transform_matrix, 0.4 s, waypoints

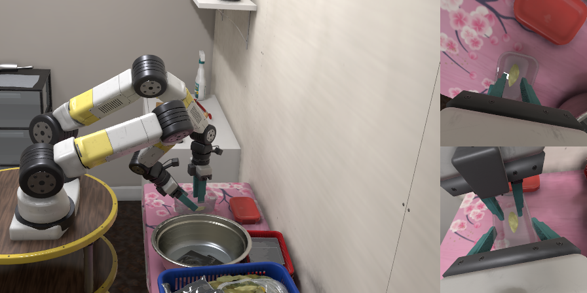R 552 182 62, 68 18 -71, 25 -97 0, 90. L 591 194 71, 0 0 -100, 25 -97 0, 36. Camera 306 -1614 1063, 18 90 -39, 98 -16 7
right matrix: 0.686 0.254 0.682 0.552 0.180 -0.967 0.180 0.182 0.705 -0.001 -0.709 0.062; gripper: 0.090
left matrix: 0.967 0.253 0.002 0.591 0.253 -0.967 -0.001 0.194 0.002 0.002 -1.000 0.071; gripper: 0.036

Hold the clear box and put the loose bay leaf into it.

right matrix: 0.685 0.263 0.679 0.552 0.187 -0.965 0.186 0.182 0.704 -0.001 -0.710 0.045; gripper: 0.110
left matrix: 0.958 0.259 0.123 0.593 0.258 -0.966 0.028 0.231 0.126 0.005 -0.992 0.131
